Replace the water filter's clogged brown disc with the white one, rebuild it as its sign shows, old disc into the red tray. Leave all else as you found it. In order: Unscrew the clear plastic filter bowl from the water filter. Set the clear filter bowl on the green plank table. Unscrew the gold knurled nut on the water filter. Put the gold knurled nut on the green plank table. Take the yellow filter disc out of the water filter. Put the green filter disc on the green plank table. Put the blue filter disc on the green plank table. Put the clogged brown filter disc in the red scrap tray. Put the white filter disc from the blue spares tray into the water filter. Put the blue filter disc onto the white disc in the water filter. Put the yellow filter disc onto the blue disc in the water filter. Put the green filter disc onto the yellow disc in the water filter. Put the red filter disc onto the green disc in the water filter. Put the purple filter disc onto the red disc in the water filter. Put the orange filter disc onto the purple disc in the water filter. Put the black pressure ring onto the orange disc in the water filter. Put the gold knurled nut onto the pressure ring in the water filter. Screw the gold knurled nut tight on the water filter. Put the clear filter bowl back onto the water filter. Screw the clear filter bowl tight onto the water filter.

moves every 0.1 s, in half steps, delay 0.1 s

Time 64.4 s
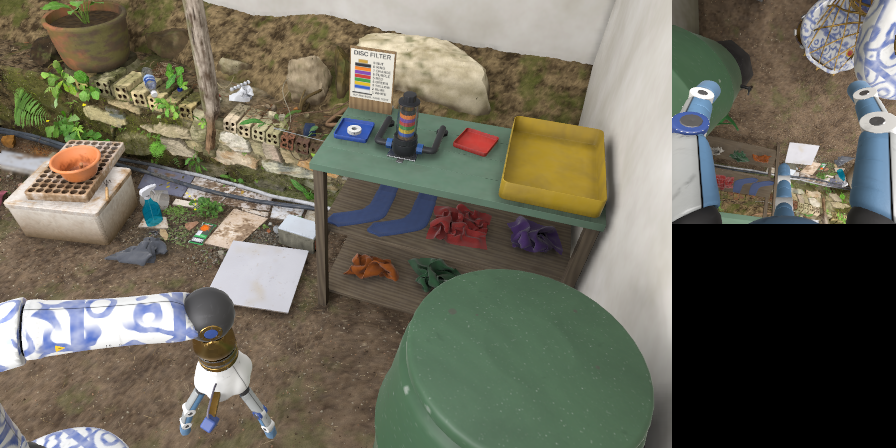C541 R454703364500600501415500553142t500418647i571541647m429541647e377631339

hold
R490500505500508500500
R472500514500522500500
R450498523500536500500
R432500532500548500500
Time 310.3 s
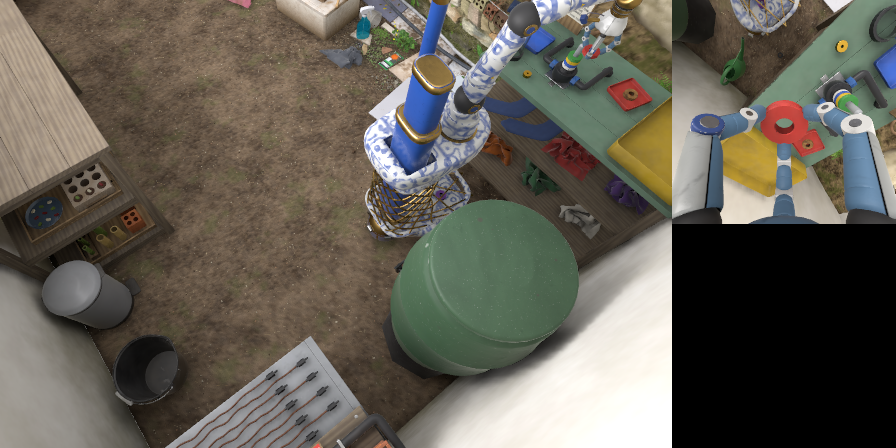C566 R712774533500600500558500581046t500470646i527516646m473516646e635731517

B520495511
B517496509
B514496507
B510497505
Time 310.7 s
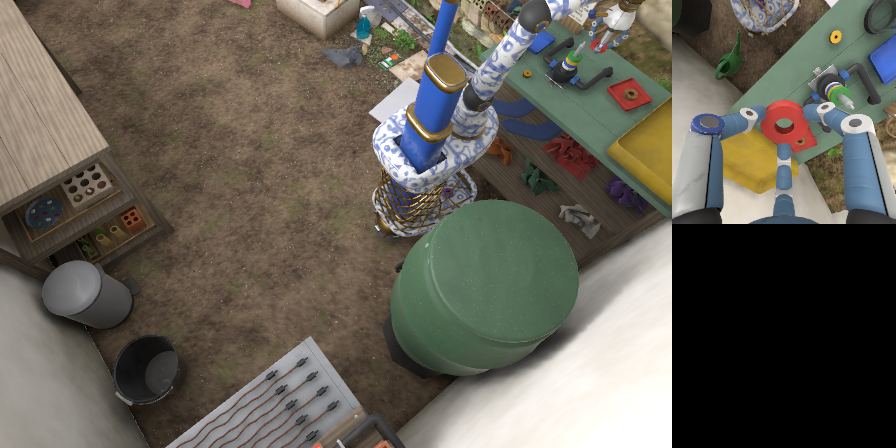C566 R719774538500600500556500583046t500470646i527516646m473516646e642731520

B507498504
hold
hold
hold
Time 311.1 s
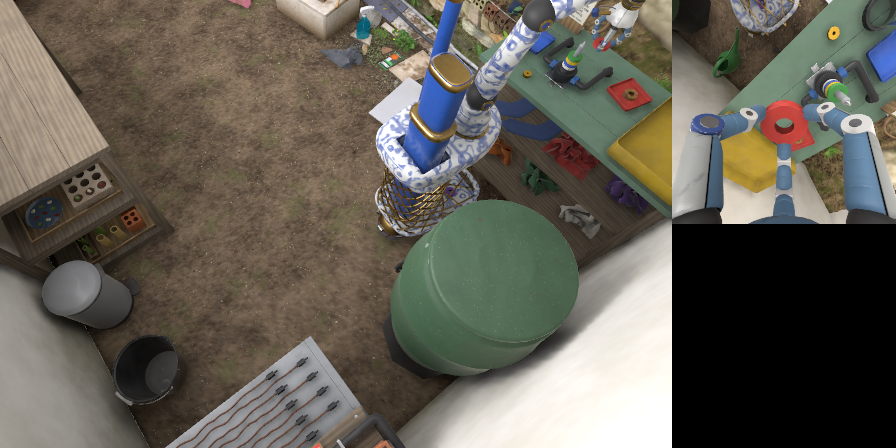C566 R721774540500600500555500583046t500470646i527516646m473516646e644731521

hold
R503502503
R510510522
R519522545
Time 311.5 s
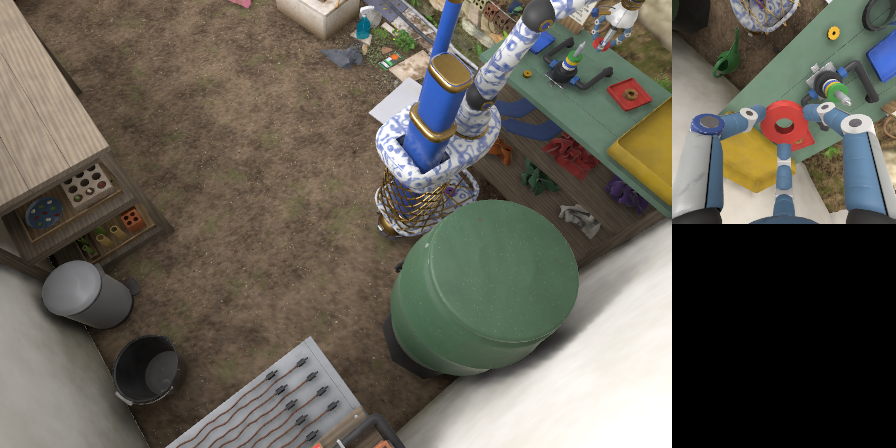C566 R721775541500600500555500583046t500470646i527516646m473516646e645731521

R529534567t499520492i473485486m527482486
R534540580
R538542585
R538542587
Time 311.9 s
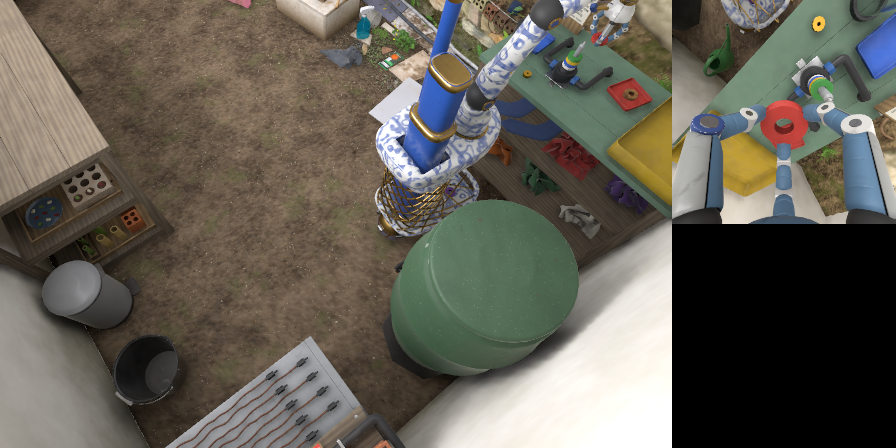C566 R728783558499600500555501583046t500469646i527516646m473515646e655735527

R538544587
R537542583501500498500
R530536571
R524528556
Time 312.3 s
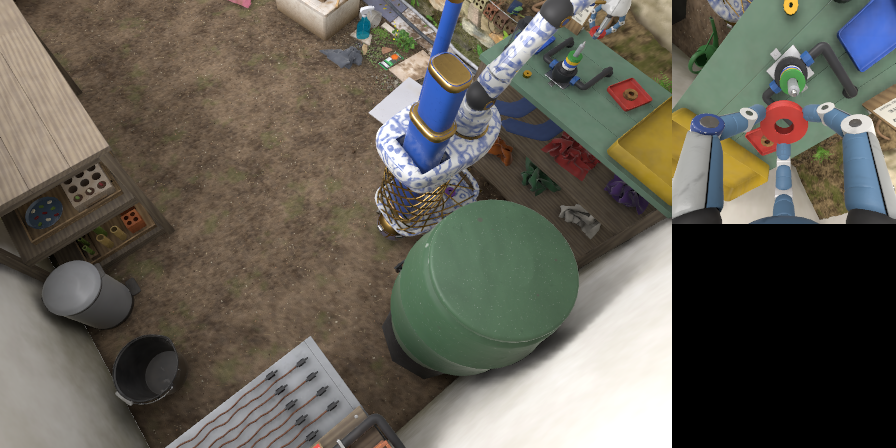C566 R736792576500600500555501583046t500469646i527516646m473515646e666742536

R514514530
R504504509
hold
hold
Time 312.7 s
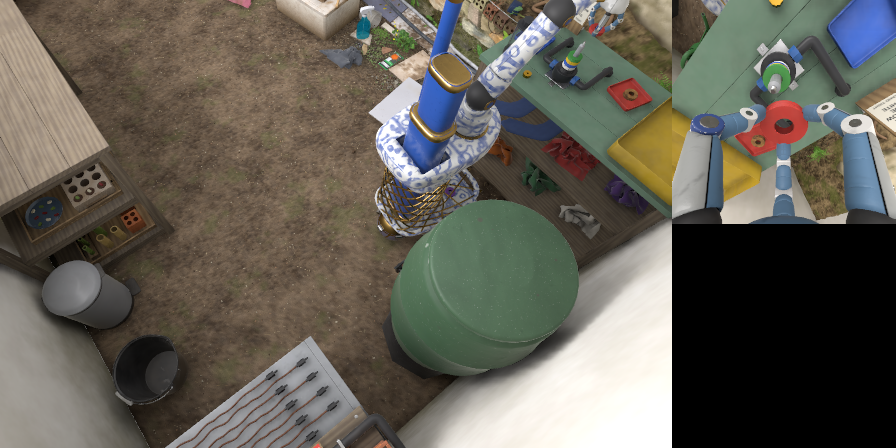C566 R737794580500600500555500583046t500469646i527516646m473515646e668744538

R485510491
R471520483
R468526481
R478530487i475485487m528484486
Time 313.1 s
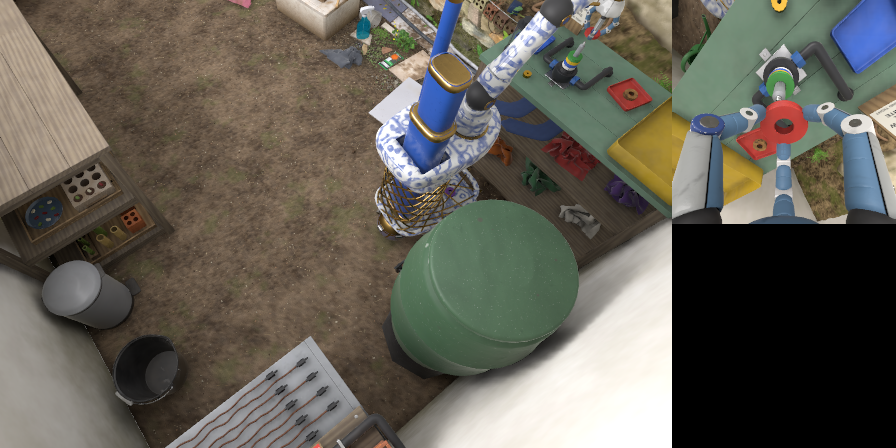C566 R733798577500600500555500583046t500469646i527516646m473515646e663740535

R490530494
R498530499
R500534500
R500538500
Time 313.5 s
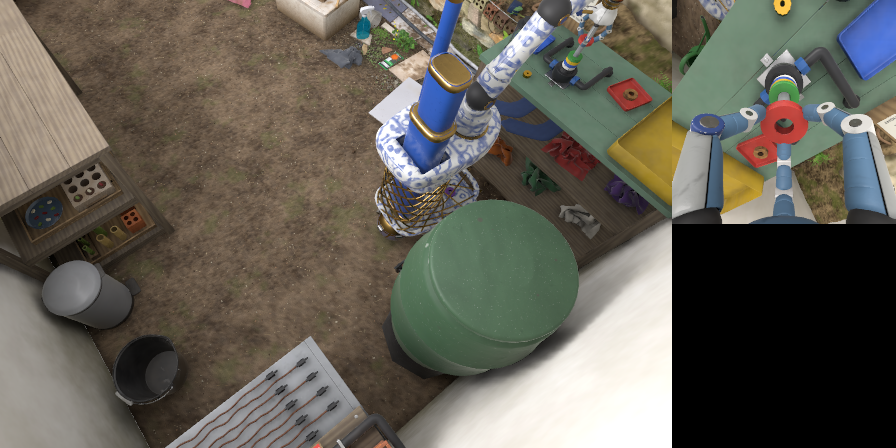C566 R732806576500600500555500583046t500469646i527516646m473516646e661739535

R500540500
R500542500
R500542500
R500538500
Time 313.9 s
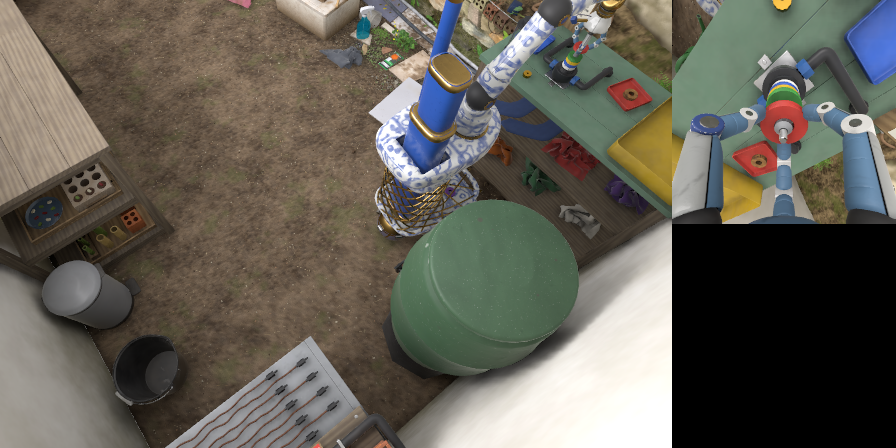C566 R732815576500600500555500583046t500469646i527516646m473516646e662739535

R500530500
R500524500
hold
R500504500
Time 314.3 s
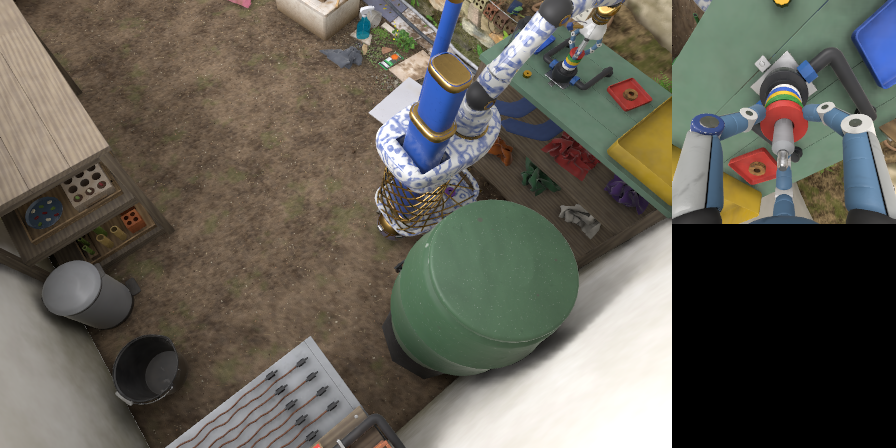C566 R732820576500600500555500583046t500469646i527516646m473516646e663740535

hold
hold
R500498500500496500500t499516495i480488491m521487490
R500498500500492500500t500505499i493496498m508495498
R500498500500494500500t500499500i501500500m499500500
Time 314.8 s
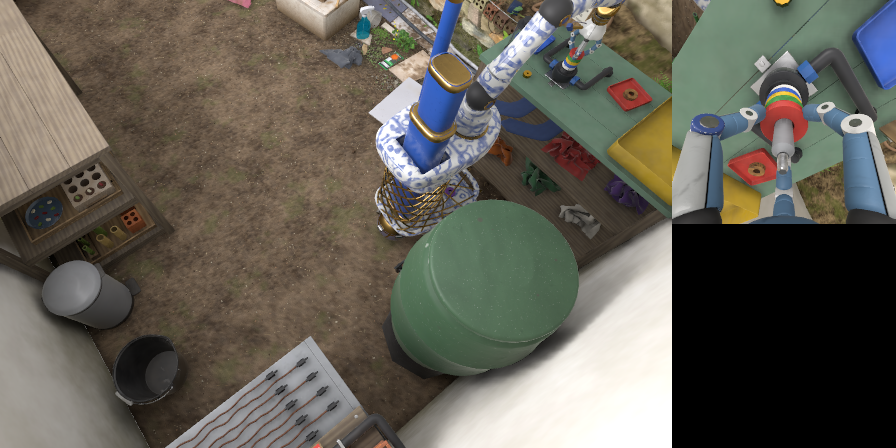C566 R732820576500600500554500584046t500469646i527515646m473516646e663740535

Ri501501500m499501500
R500500500t500499500i501501500m499501500
R500496500t500498500i501501500m499501500
R500476500500504500500t500494500i504503500m495503500
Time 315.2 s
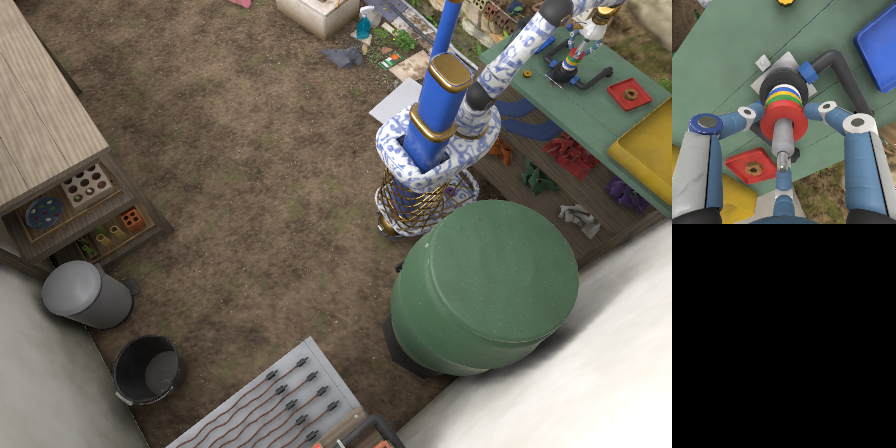C566 R732820576500600500552500585051t500467647i529517646m471517647e663740535

R500452500500506500500t500488500i510506500m489506500
R500434500500506500500t500484500i514508500m486508500
R500424498t500482500i516509500m484509500
R496420491500504500500t500482500i517510500m484509500
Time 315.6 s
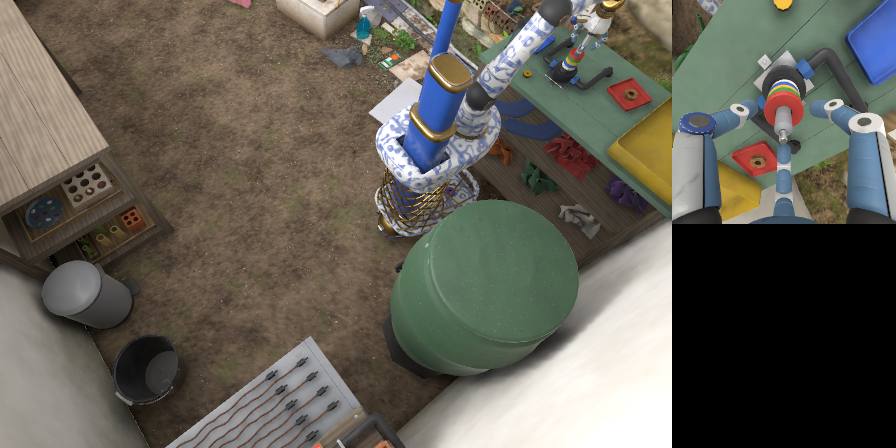C566 R732809576500600500555500583076t500453647i539523646m460523647e661739535

R492424477500508500500t500482500i517510500m483510500
R482444451500520500500t500482500i517510500m483510500
R473470424500532500500t500483500i517509500m483510500
R467482409500538502500t500484500i514508500m486508500
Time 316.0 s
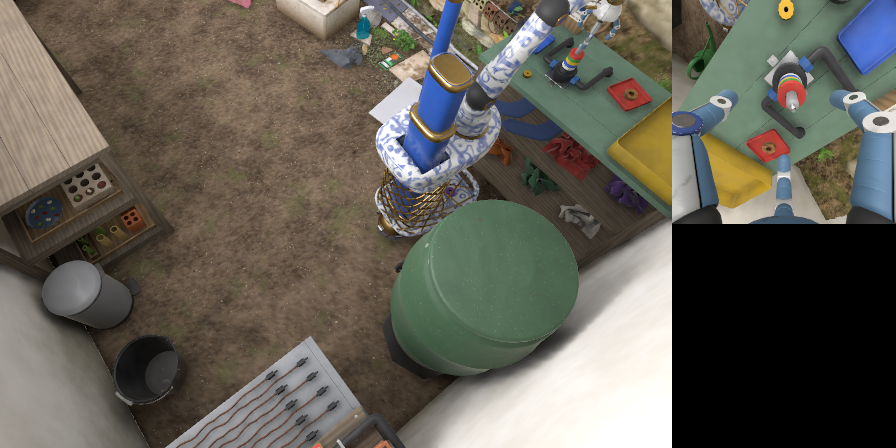C566 R729795569501600500564499577122t500431647i560534647m440534647e654735530

R468486405499540502500m491505499
R468488407498540500500
R467488407500538500500
R467488407500538500500
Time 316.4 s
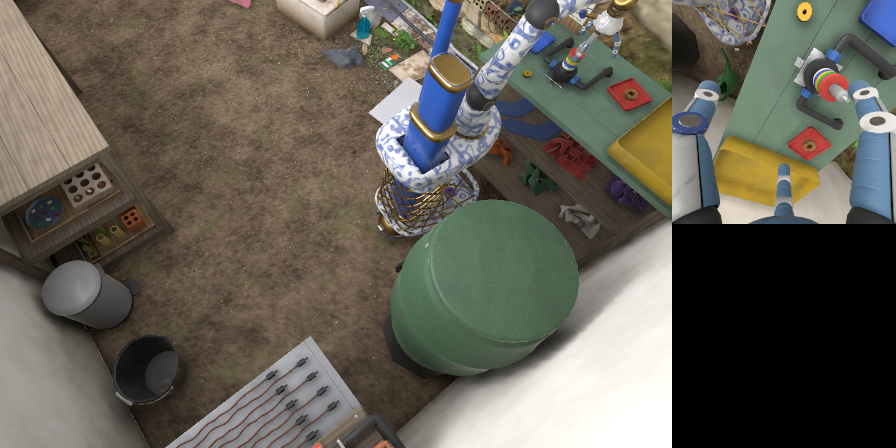C566 R722792548501600501584499555142t500418647i571541647m429541647e642731522

R469488411499538502500
R475490426499532502500
R482492443498524500500
R488496470498512500500
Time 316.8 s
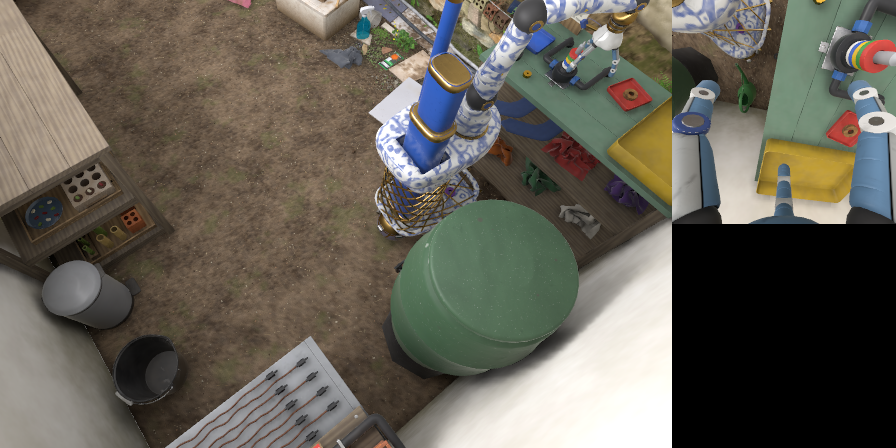C566 R716790530500600501595500532142t500418647i571541647m429541646e634730518

hold
hold
hold
hold
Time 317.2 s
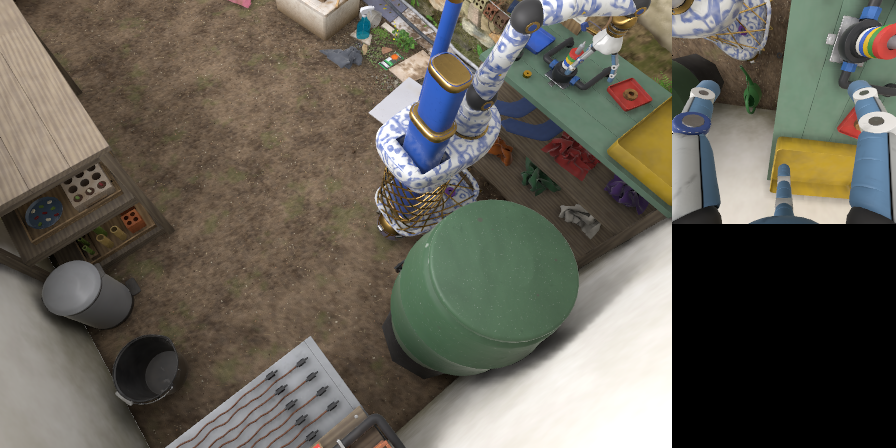C566 R715789528500600500596500528142t500418647i571541647m429541646e634730517

B497502500
B491505499
B484509498
B478513498
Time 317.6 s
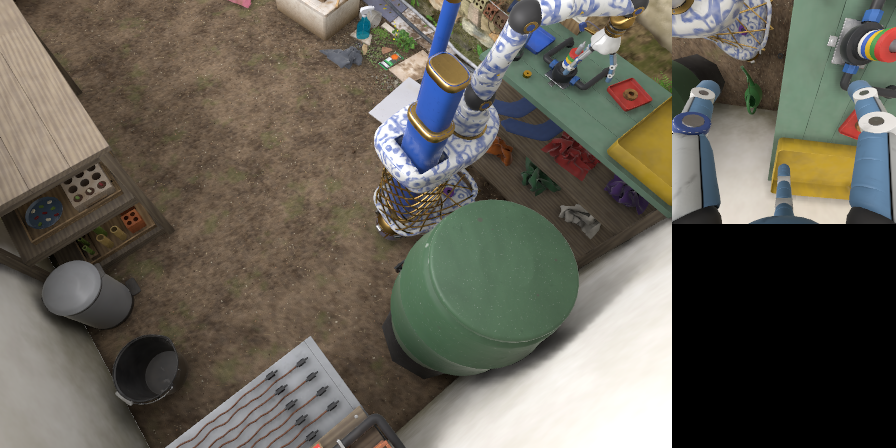C566 R711789528500600500596500528142t500418647i571541647m429541646e630730517

B473516497
B468519496
B463522496
B460524496
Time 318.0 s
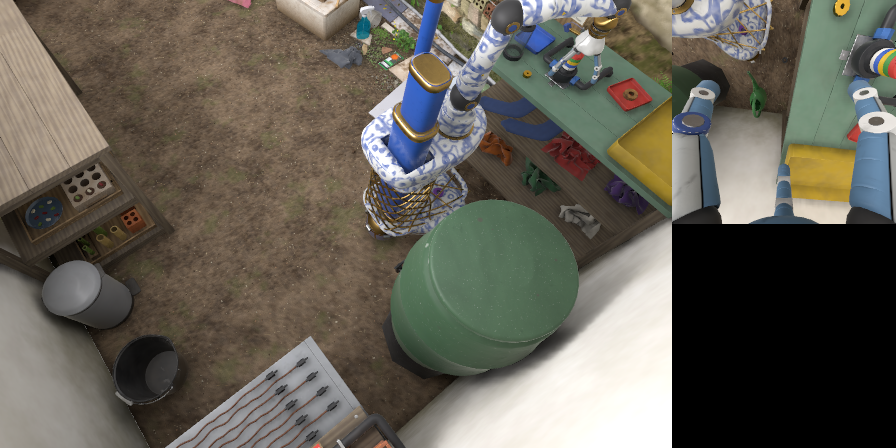C566 R695789526500600500596500527142t500418647i571541647m429541646e614730517

B457525495
B455526495
B454527495
B454527495
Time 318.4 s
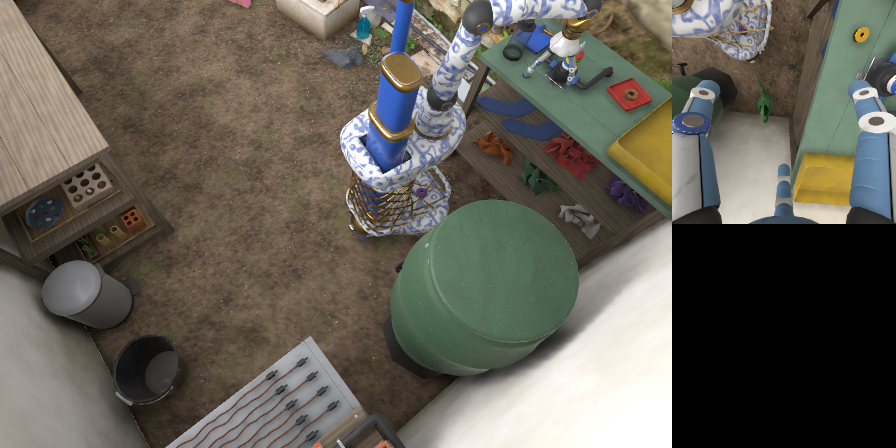C566 R673789525500600500597500526142t500418647i571541647m429541646e592730516

B454527495
B456526495
B459524495
B462522496
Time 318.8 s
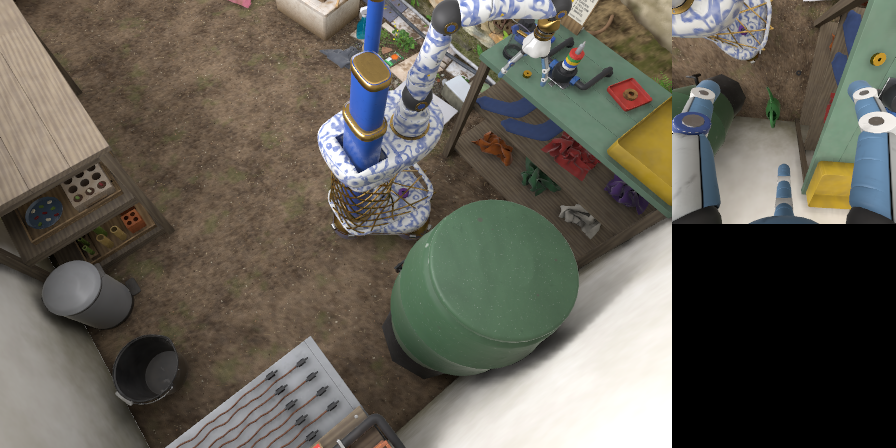C566 R651789524500600500597500524142t500418647i571541647m429541646e570730516

B467520497
B471517497
B477514497
B483510498
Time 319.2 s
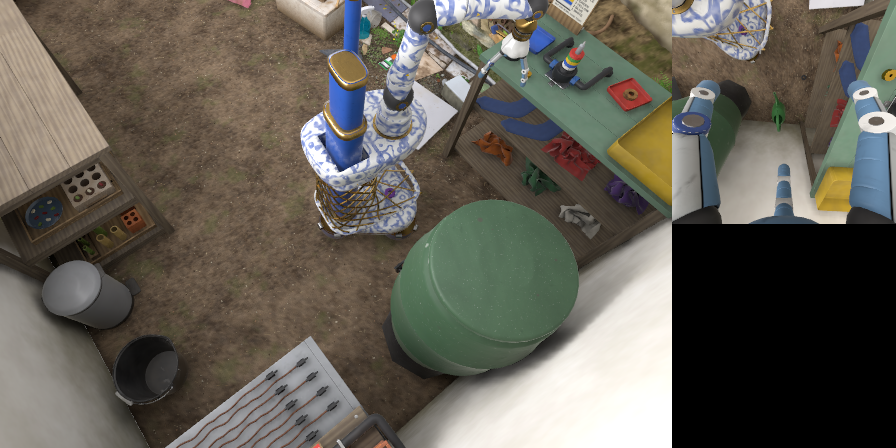C566 R636789523500600500597500523142t500418647i571541647m429541646e555730517

B489506499
R502500500
hold
hold
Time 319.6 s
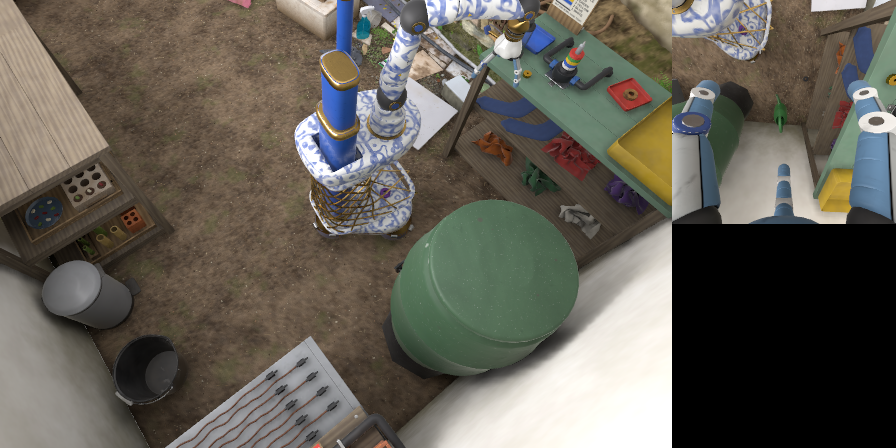C566 R633789523500600500597500523142t500418647i571541647m429541646e552730517

hold
hold
hold
R501526496
